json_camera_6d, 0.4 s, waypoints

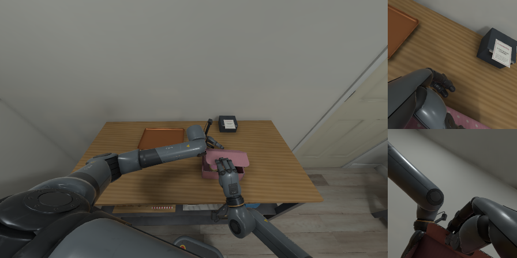R 107 148 561, -19 -51 84, -5 -85 -53, 0, tips 17 41 123, 24 54 124, 6 54 124, -13 53 122. L 131 97 737, 81 46 35, 39 1 -92, 70, tips 17 -3 124, 27 -90 125, 6 -90 124, -17 -92 121. Base. Head 18 45. Camera 697, 0 -71 -71
{"right": {"position": [0.107, 0.148, 0.561], "rotation": [-0.980, 0.145, -0.136, -0.051, -0.846, -0.531], "gripper": 0.000, "thumb": [0.017, 0.041, 0.123], "index": [0.024, 0.054, 0.124], "middle": [0.006, 0.054, 0.124], "ring": [-0.013, 0.053, 0.122]}, "left": {"position": [0.131, 0.097, 0.737], "rotation": [0.430, -0.886, 0.170, 0.392, 0.013, -0.920], "gripper": 0.070, "thumb": [0.017, -0.003, 0.124], "index": [0.027, -0.090, 0.125], "middle": [0.006, -0.090, 0.124], "ring": [-0.017, -0.092, 0.121]}, "base": [0.000, 0.000, 0.000], "head": [0.306, 0.785]}

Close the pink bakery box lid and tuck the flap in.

{"right": {"position": [0.107, 0.148, 0.577], "rotation": [-0.979, 0.096, -0.178, 0.002, -0.874, -0.485], "gripper": 0.000, "thumb": [0.017, 0.040, 0.123], "index": [0.024, 0.055, 0.124], "middle": [0.006, 0.055, 0.124], "ring": [-0.013, 0.054, 0.122]}, "left": {"position": [0.134, 0.101, 0.735], "rotation": [0.424, -0.887, 0.183, 0.399, 0.002, -0.917], "gripper": 0.070, "thumb": [0.017, -0.003, 0.124], "index": [0.027, -0.090, 0.124], "middle": [0.006, -0.090, 0.124], "ring": [-0.016, -0.087, 0.121]}, "base": [0.000, 0.000, 0.000], "head": [0.306, 0.785]}
